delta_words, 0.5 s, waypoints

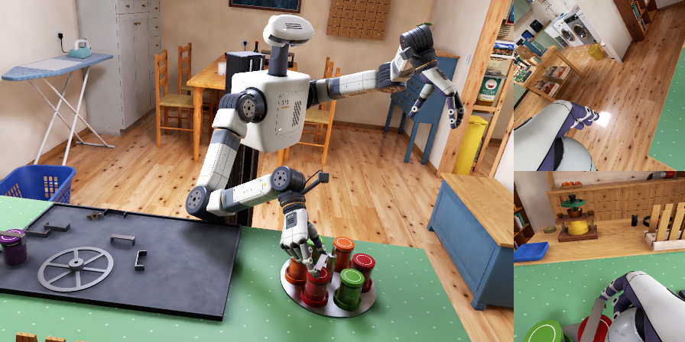R 201 570 742, 59 76 -27, -42 0 -91, 40, tips 15 9 124, 15 83 125, 6 45 63, -10 43 56, -22 42 51. L 522 270 1040, 0 100 0, -75 0 66, 96, tips 15 12 123, 21 -106 124, 4 -106 125, -13 -107 122, -28 -104 102. Base. Camera 684, 4 42 91, 100 -9 0

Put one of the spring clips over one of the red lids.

R left 1 down 2 tipaway 0 close 15t501529495i503470494m500500500r500500500l500500500 L right 0 B500500500
